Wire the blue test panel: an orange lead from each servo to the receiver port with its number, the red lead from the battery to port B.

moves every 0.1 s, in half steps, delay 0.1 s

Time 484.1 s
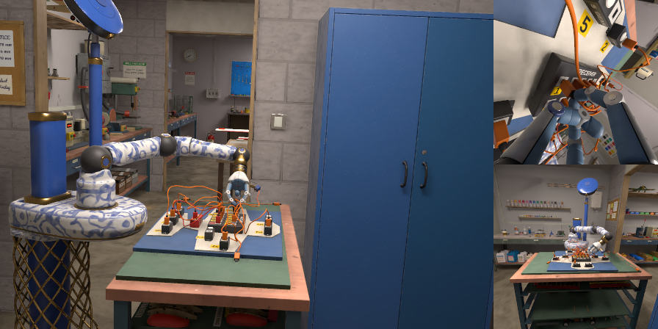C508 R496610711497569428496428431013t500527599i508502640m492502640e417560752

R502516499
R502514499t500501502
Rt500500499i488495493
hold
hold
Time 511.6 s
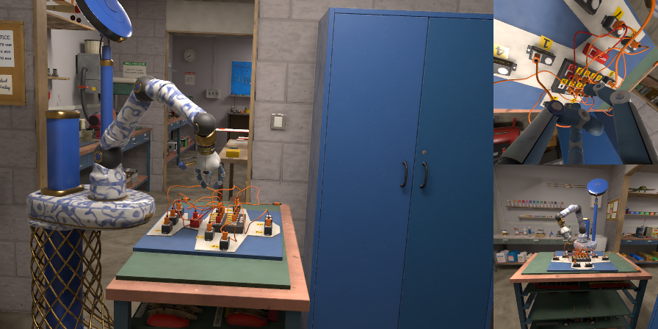C508 R471584666507592539508460591033t500528602i520511647m480512646e409501693

hold
R501500502
R503500510500498497500
R508500522498494494500
R516500541496488488500
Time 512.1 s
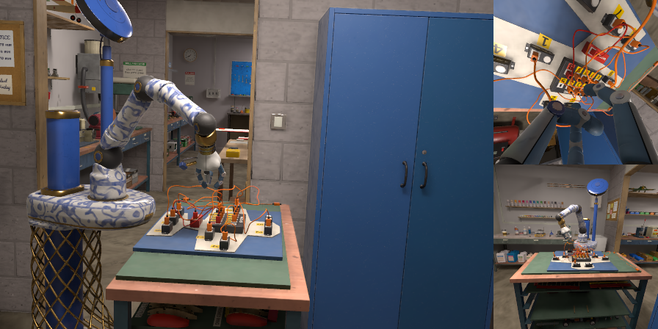C508 R471584667507592539506460592033t500528602i520511647m480512646e409501693

R525500562493482482500
R534502586491476476500
R542504603487472472500
R546504614485470469500
R546504620484468467500
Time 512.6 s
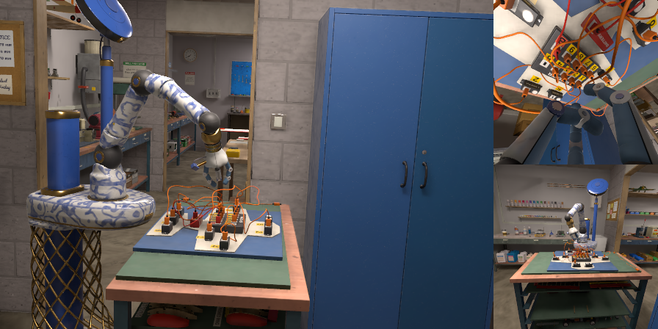C508 R482585691520592533477472593033t500528602i520511647m480512646e403494704

R547504622482466468500
R548504623482466468500
R550504622480468469500
R548504620479468468500
R548506623478468469500
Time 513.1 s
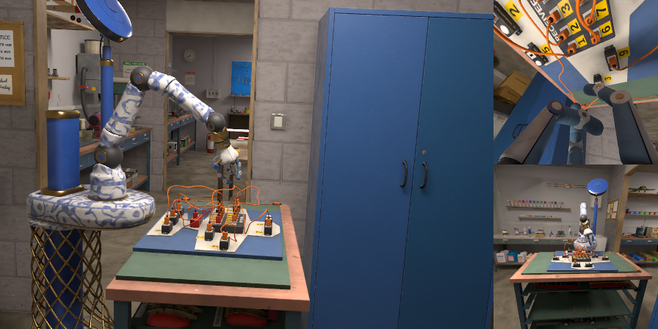C508 R494586720535590526447496585033t500528602i520511647m480512646e401492712

R550506622476468470500e516506549
R550508622473468470500e522510556
R548510620473468470500e526516564
R549516618472470471500e531522573
R549524618470470473500e532532587
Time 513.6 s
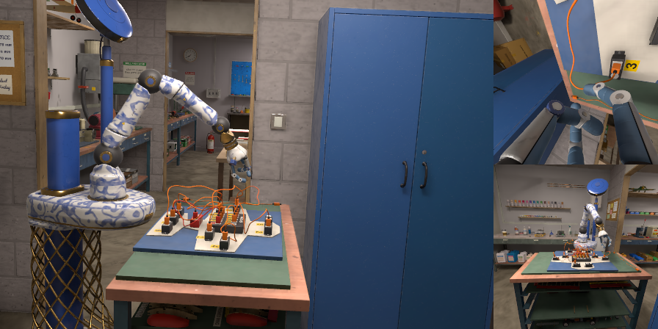C508 R509589755552583518427533560033t500528602i520511647m480512646e408495729

R549534618470472473500
R548542613469472474500
R548550610466472474500
R547556609466474474500
R546558604466476474500
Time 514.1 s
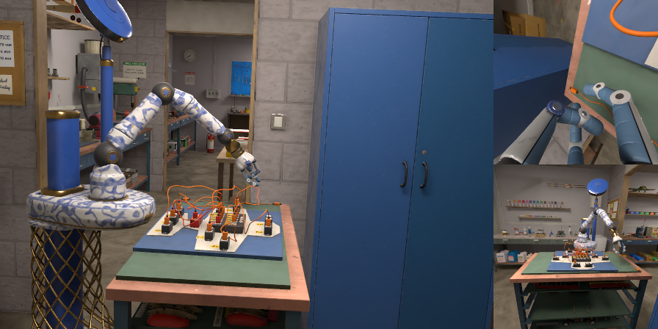C508 R521599782565575511425560529033t500528602i520511647m480512646e414506751

R545558597467478475500
R540558581471482480500
R534556565477486485500
R527550543484492490500
R522542524489496493500
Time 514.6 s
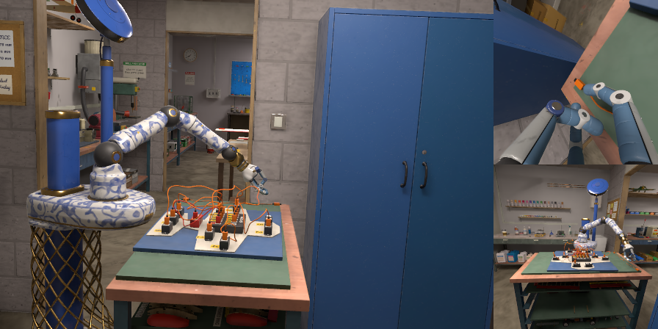C508 R531613805575566506434575500033t500528602i520511647m480512646e416531777

R513530510
R508520501
R503510497500500497500
hold
hold
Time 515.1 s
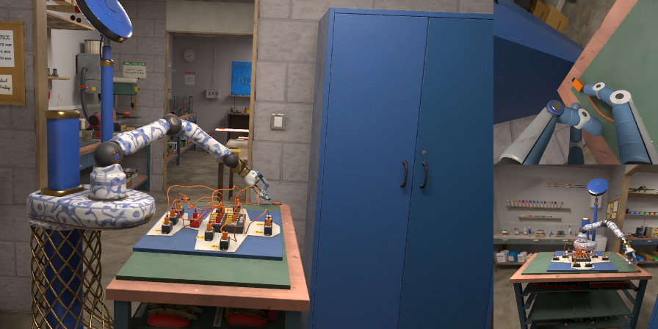C508 R534619807577564504436577496033t500528602i520511647m480512646e418540781

hold
hold
hold
R511512501500498500500
R522524505
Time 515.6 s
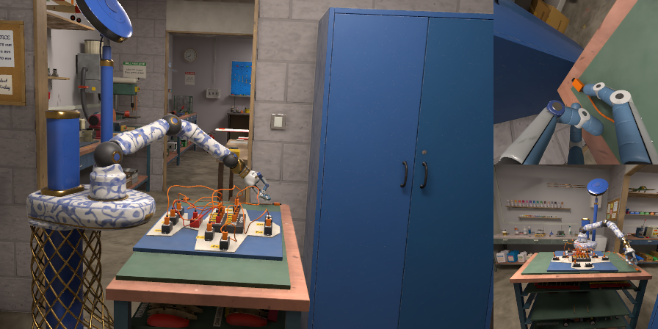C508 R534620807577564505436577496033t500528602i520511647m480512646e419542781

R522530505498498501500
R514526504
R507518505
R503512507
R502506509
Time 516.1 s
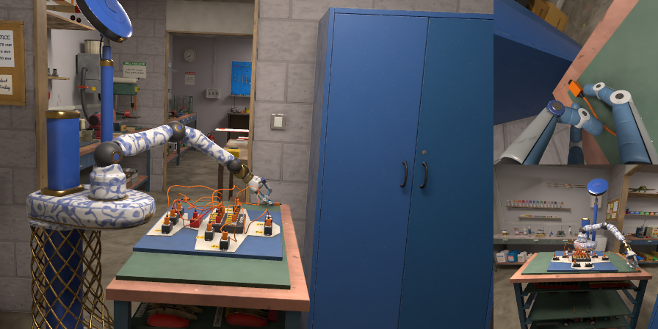C508 R538626809576565505436576495033t500528602i520511647m480512646e423548780

R502502509
R506500498
R510500487
R514498489e511504491
R519498498m500500501e512514493
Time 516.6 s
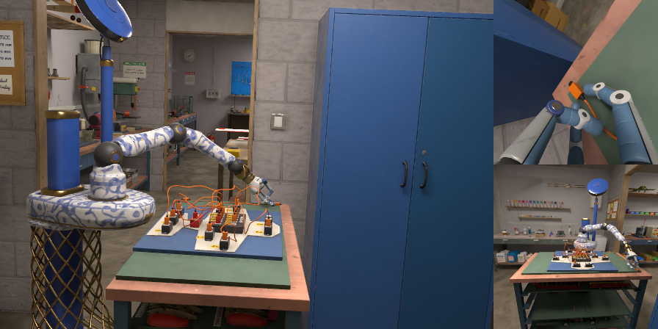C508 R540626808576565505436576495033t500528602i520511647m480511646e424550779

R518502501e512518493
R513504500e509516495
Rm500501500
Ri501502500m499502500
Rm499503500
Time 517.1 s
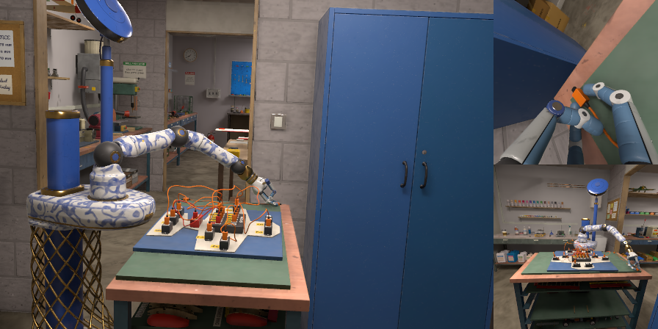C508 R543627808576564505436576495032t500528602i519510646m481510646e426553778

Ri501503501m498504500
Ri501504501m498505500
R500504500i502505502m498506501
hold
R500506500
Ri501500500m500500501
Ri501501500m500499502
hold
Ri493498501m507497501
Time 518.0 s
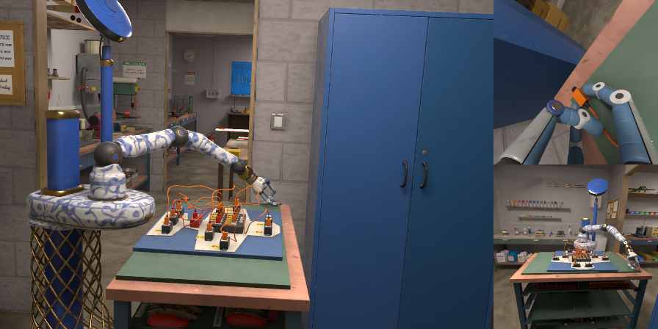C508 R543627808576564505436577495032t500528602i520510646m481510646e426553778

Rm508498501
Rm508500501
Ri496500500m509500500
Rm511501499
Ri496500499m511501498
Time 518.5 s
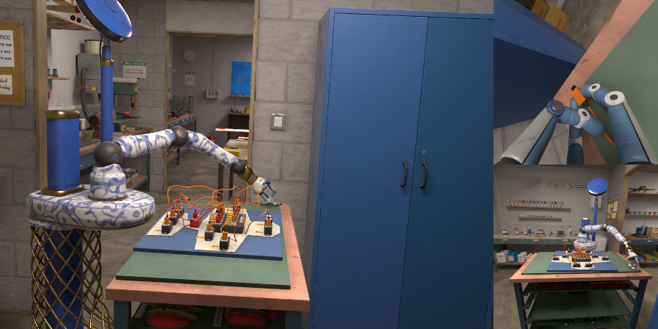C508 R543627808576564505436576495025t500528602i516507648m486507648e426553778

Ri495500499
Rm508502498
hold
Ri493500498
hold
hold
Ri487496496m509496495
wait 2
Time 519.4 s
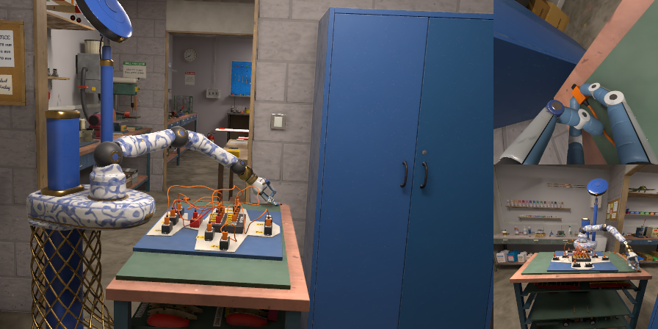C508 R543627808576564505436576495023t500528602i516505648m488504649e426553778

Ri489499496m510499495
Ri490500497
hold
hold
hold
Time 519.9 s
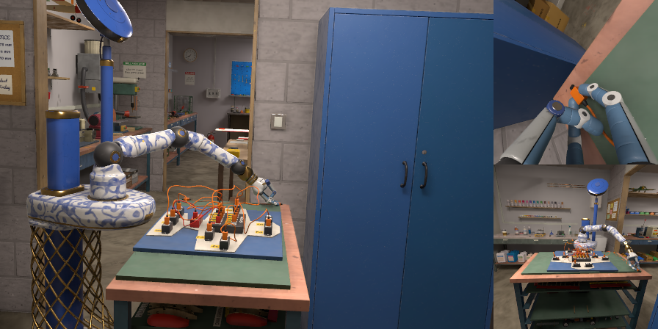C508 R543627808576564505436576495023t500528602i515505648m487504648e426553778

hold
Ri492499498m509498496
Ri484495493m514496493
hold
Ri484495492
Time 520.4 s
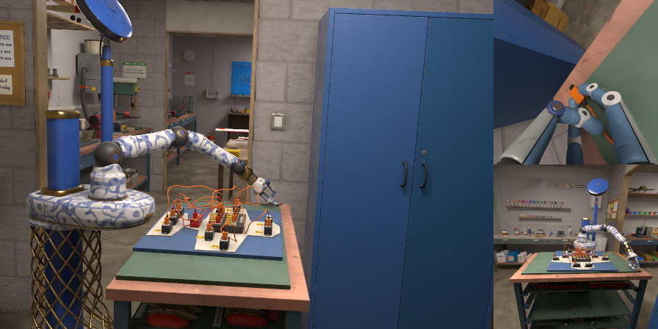C508 R543627808576564505436576495022t500528602i515504648m487502648e426553778

Ri485497493
hold
Ri486498494m515499494
hold
hold
R500494500
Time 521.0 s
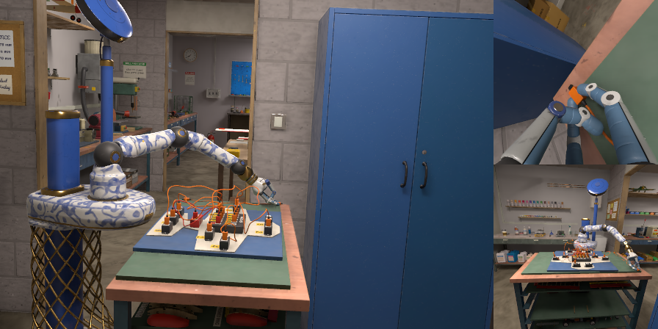C508 R543627808576564505436576495022t500528602i514503648m487502648e426553778

R499488498
R496476495504500502500
R496462488505502503500
R491448473511506507500
R486438457518508509500
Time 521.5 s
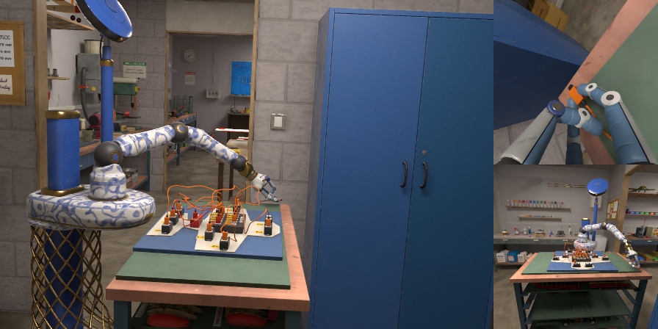C508 R542620805575566506434575500022t500528602i514503648m487502648e426544775

R480430437524512514500
R473428419531514519500
R469428404534516524500
R464428395537518527500
R463430391538520528500
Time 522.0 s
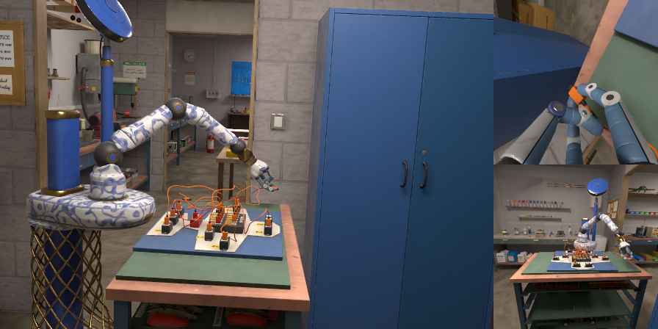C508 R534602784565574516425560528022t500528602i514503648m487502648e426517750

R462432389538522531500e486434365
R462438386536522532500e480448377
R462444386535522531500e476460388
R461454382534522532500e475472399
R460462378533522535500e475482412
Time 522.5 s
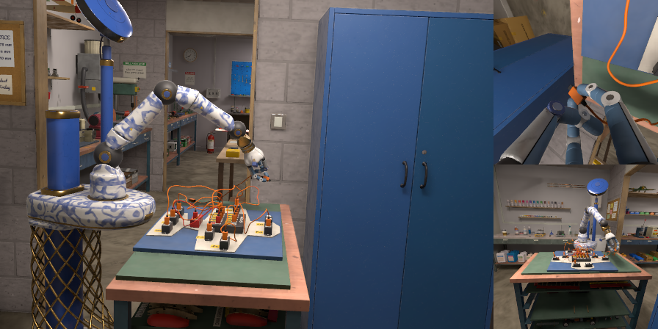C508 R524588757551581528423529556022t500528602i514503648m487502648e421504724

R461468375533522535500
R461474375532524536500
R459478373529524536500
R459480373527524537500
R460482371529524539500
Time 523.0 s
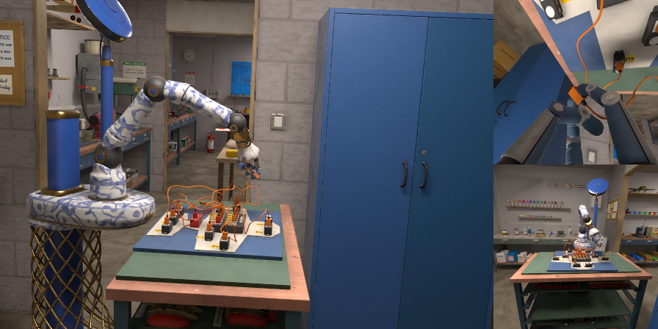C508 R513581725534584542434489575022t500528602i514503648m487502648e415501705

R460482371527524540500
R460482371524524540500
R459482373523522541500
R460492378521522542500
R464506388520522543500
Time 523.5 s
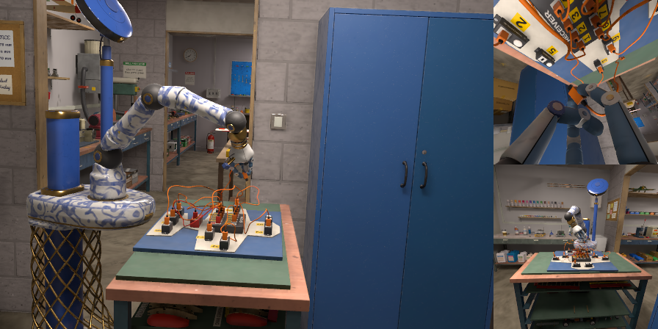C508 R500576690513581557465450579022t500528602i514503648m487502648e418511686

R471530407517522540500
R478554428515518537500
R485578453512514531500
R491596473509510524500e529570479
R497600490504508515500e524554488
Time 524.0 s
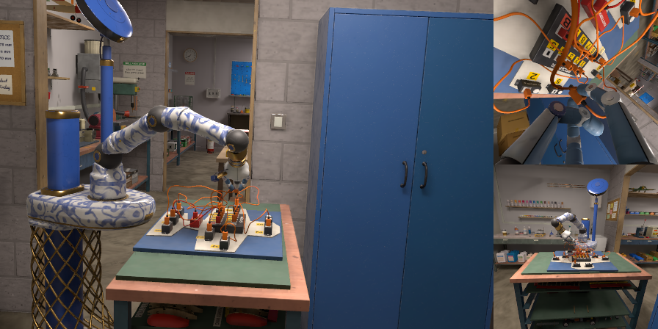C508 R494589674500576565493435575022t500528602i514503648m487502648e425527676

R499594498503504507500e518544491
R500574500
R500556500
R498538501
R498522501
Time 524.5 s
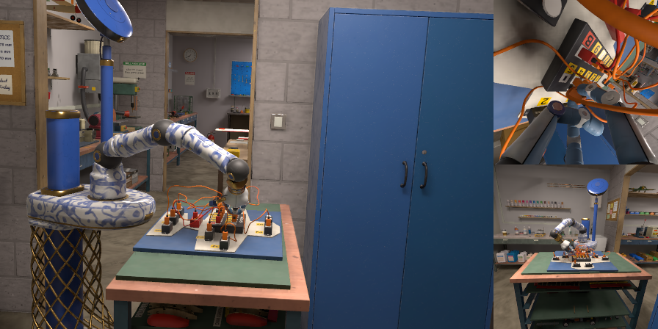C508 R494609674498574567499433574022t500528602i514503648m487502648e430539673

R500510500
hold
R500500500
hold
hold
R498500507499502498500
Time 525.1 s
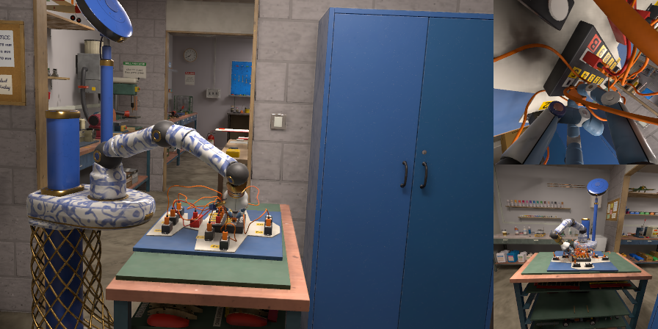C508 R494612674498574567499433574022t500528602i514503648m487502648e430540673

R494502512499502496500
R494504512
R497508505
R500508500
R500506497
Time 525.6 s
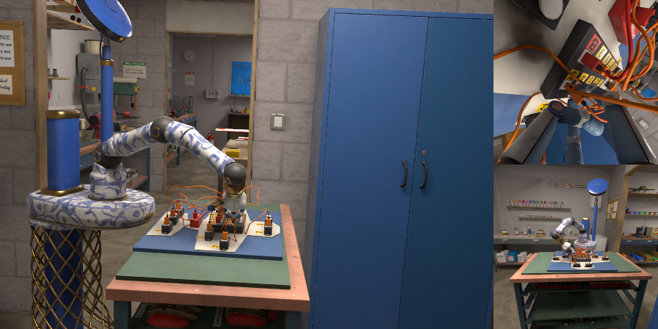C508 R493613676500574567498433574022t500528603i514503648m487502648e429537673

R502502490
R503500485
R503500482
R503498482
hold
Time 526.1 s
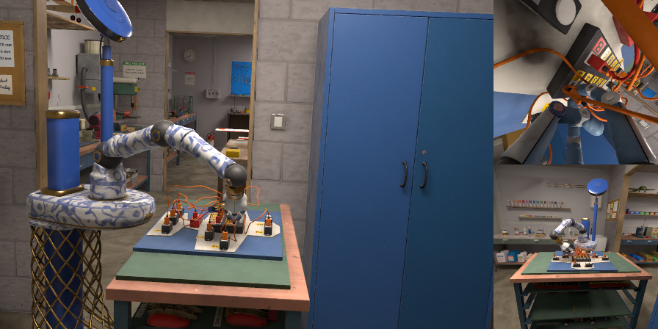C508 R494613672500574567498433574022t500528602i514503648m487502648e429539672

hold
R499498508
R497496515
R496494514
R496494511
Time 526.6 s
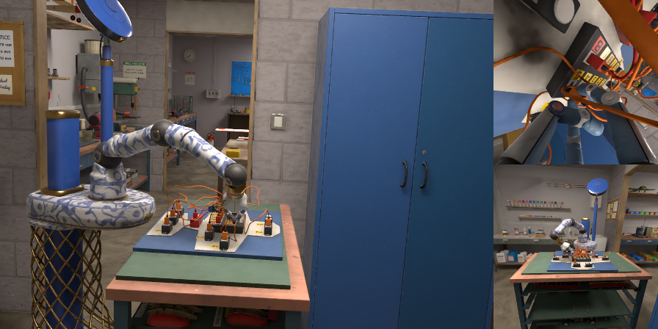C508 R494613673500574567498433574022t500528602i514503648m487502648e429539672

hold
hold
hold
R499498506500502500500
R499498511498504501500
R499502508
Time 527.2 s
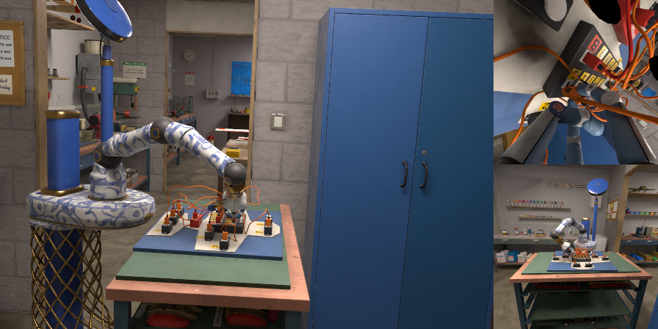C508 R493612675500574567498433574022t500528602i514503648m487502648e429537673

R498508501
R501508494
R501502489
R500500484
R501500482
